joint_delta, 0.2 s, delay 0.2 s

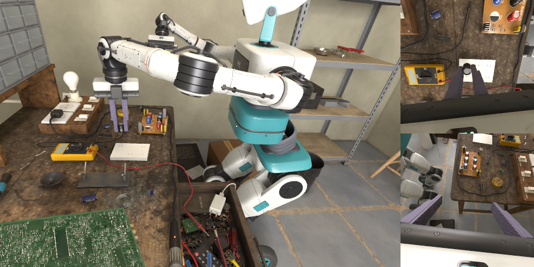R joints 66 65 -38 87 -66 103 -61, 454 -315 167, 2 62 -79, 100 -3 0, 128. L joints 104 22 -101 70 104 -89 -33, 558 133 86, 0 0 -100, -98 -17 0, 20. Torso joints 212. Base. Camera 384 824 486, -12 -85 -51, -99 9 9

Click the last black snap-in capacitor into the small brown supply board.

R498501500501500498499501 L524460480548530525968480 T501 B500500500
